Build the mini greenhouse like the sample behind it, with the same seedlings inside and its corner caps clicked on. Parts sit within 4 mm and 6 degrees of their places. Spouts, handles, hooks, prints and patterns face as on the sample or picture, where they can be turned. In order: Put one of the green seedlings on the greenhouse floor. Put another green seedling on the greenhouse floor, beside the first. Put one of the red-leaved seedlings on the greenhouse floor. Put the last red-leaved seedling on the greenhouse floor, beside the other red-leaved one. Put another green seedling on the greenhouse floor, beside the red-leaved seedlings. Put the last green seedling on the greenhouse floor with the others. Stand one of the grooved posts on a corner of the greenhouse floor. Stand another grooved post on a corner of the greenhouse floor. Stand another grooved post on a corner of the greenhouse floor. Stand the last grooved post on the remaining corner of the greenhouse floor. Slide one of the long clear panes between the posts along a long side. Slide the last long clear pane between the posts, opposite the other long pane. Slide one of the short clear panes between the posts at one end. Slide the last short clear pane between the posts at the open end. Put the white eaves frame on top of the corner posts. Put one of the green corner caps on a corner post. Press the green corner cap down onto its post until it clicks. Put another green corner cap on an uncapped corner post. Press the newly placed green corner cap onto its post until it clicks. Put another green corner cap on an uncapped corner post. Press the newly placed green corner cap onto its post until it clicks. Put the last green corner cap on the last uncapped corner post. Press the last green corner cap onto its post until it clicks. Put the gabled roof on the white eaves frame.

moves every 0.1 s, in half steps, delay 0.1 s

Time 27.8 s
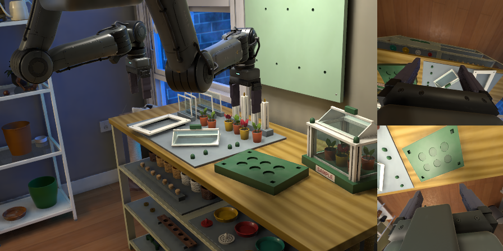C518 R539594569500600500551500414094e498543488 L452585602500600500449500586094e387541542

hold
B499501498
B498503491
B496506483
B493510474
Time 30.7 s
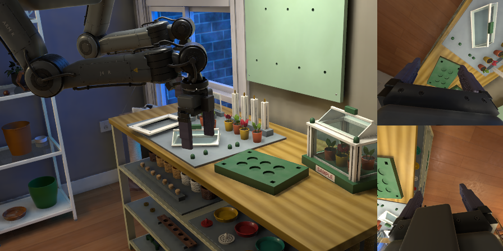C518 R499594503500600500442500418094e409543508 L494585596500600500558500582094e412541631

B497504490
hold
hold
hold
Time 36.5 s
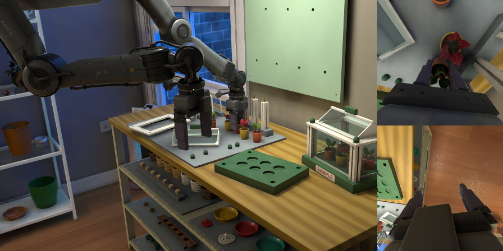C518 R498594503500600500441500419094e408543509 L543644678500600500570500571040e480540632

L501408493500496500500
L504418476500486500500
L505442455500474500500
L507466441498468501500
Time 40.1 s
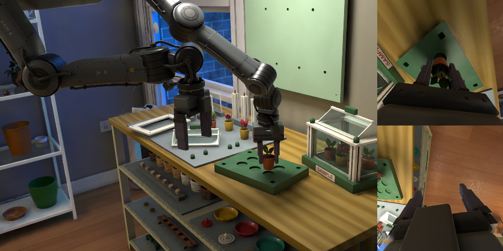C518 R498594503500600500441500419094e408543509 L556640564500600500401500511040e497524577

hold
hold
hold
hold
L500512500
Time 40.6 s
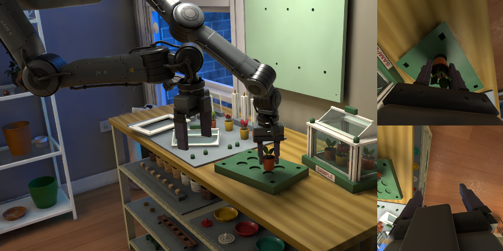C518 R498594503500600500441500419094e408543509 L556640564500600500401500511040e497524576

L500524500e535490541
L504524500499498498500e523498533
L497522499498500501500e501506515
L493514499e495508504
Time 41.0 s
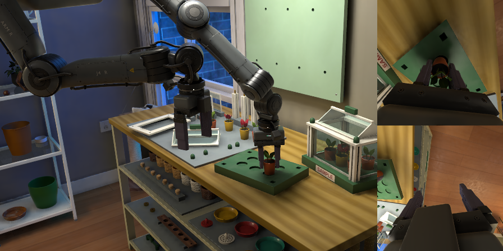C518 R498594503500600500441500419094e408543509 L556644564500600500401500511040e502523583

hold
hold
hold
L500500500500500500510
L500500500500500500509
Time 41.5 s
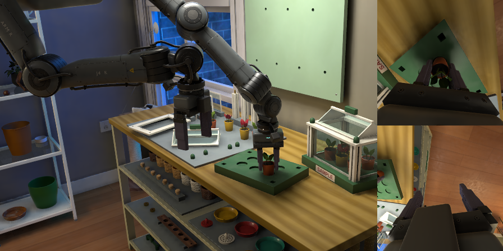C518 R498594503500600500441500419094e408544509 L556645564500600500401500511040e501524583

hold
hold
hold
hold
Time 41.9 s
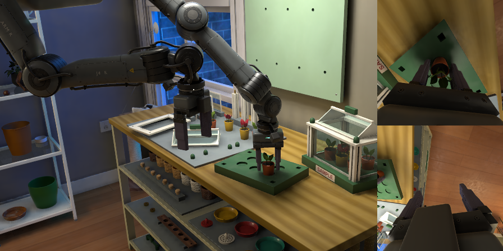C518 R498594503500600500441500419094e408544509 L556645564500600500401500511049e501524583

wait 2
L505480496e474510475
L502462499
L496452500
L494432505
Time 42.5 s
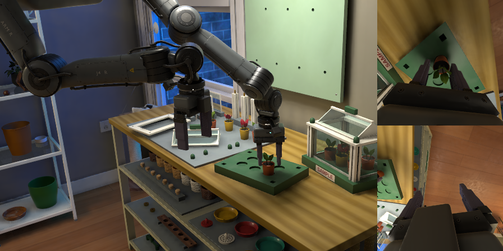C518 R498594503500600500441500419094e408543509 L556638564500600499401500511049e492527574

L499412507
L502420517501498502500
L501442539501496502509
L504466572
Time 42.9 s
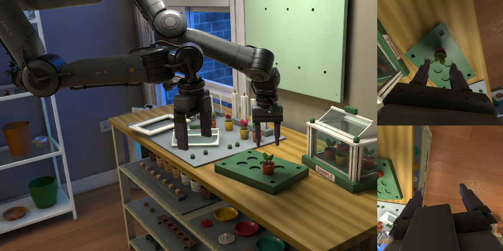C518 R498594503500600500441500419094e408544509 L556621569500600499400500509049e484528567

L505486593503496501500
L507500606503494501500
L507506606500494500500
L506510604500494500500
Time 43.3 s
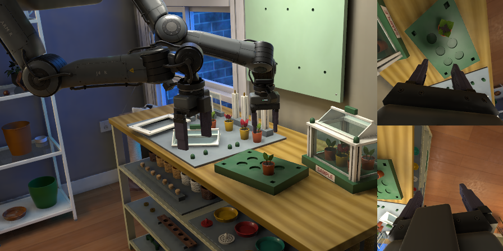C518 R498594503500600500441500419094e408544509 L557620590500600500400500506058e485532575

L506508604500494500500
L506508604500494500500
L505508602500494500500
L505508602500494500500
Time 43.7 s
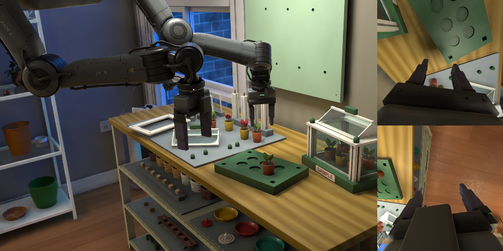C518 R498594503500600500441500419094e408544509 L558622614500600500400500501058e488535587

L506508604500494500500
L506508604500494500500
L505510602500494500500
L505516598500494500500
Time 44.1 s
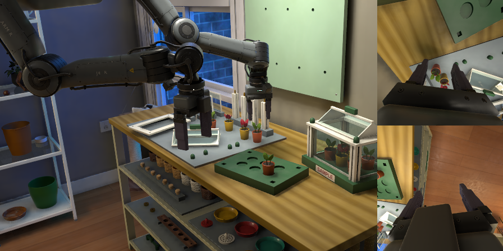C518 R498594503500600500441500419094e408544509 L559624637500600500400500496058e494535600

L505524587500494500500
L503532556
L501534524
L500522504
